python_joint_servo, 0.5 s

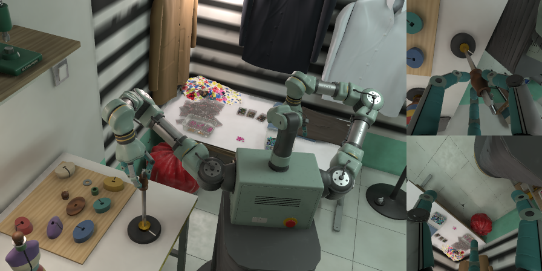R joints 116 29 -86 114 -101 117 138, 380 -94 169, 0 0 -100, 0 100 0, 142, tips 0 -82 147, 71 41 147, -71 41 147. L joints 117 47 31 117 -95 -131 -16, -39 451 247, -15 -27 -95, 55 -82 15, 29, tips 0 25 146, 15 -9 143, -22 -13 146. Torso joints 172. Base. Camera -988 294 1191, 79 -3 -62, 3 -100 8
right.servo_j([2.033, 0.512, -1.505, 1.998, -1.768, 2.043, 2.407])
right.gripper.move(0.142)
right.move_thumb(0.000, -0.082, 0.147)
right.move_index(0.071, 0.041, 0.147)
right.move_middle(-0.071, 0.041, 0.147)
left.servo_j([2.035, 0.824, 0.539, 2.041, -1.652, -2.283, -0.286])
left.gripper.move(0.029)
left.move_thumb(0.000, 0.025, 0.146)
left.move_index(0.015, -0.009, 0.143)
left.move_middle(-0.022, -0.013, 0.146)
torso.move(0.172)
base.move(0.000, 0.000, 0.000)

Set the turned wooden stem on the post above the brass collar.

right.servo_j([2.033, 0.513, -1.505, 1.997, -1.767, 2.044, 2.406])
left.servo_j([1.718, 0.832, 0.972, 2.201, -1.629, -2.079, -0.366])
left.gripper.move(0.014)
left.move_thumb(0.000, 0.019, 0.144)
left.move_middle(-0.015, -0.005, 0.143)
